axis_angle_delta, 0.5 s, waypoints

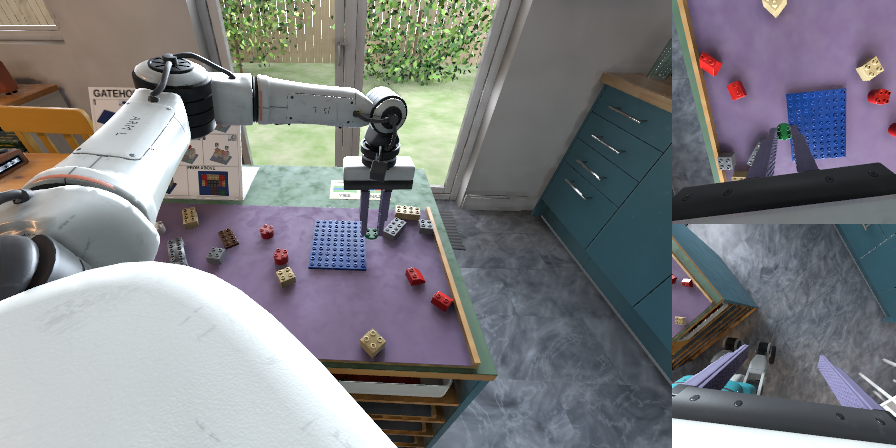R 360 -270 347, 0 0 -100, 0 -100 0, 128. L 505 364 74, 0 -1 -100, -74 67 -1, 25. Base. Head 48 41. Camera 126 63 502, 51 56 -66, 74 -67 0

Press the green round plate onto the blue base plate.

right position: 0.0 0.0 -0.1
left position: 2.4 5.9 -2.2; rotation: 0.17 -0.11 -0.98 2.6; gripper: 0.0
base: 0.0 0.0 0.0
head: -0.9 -0.1
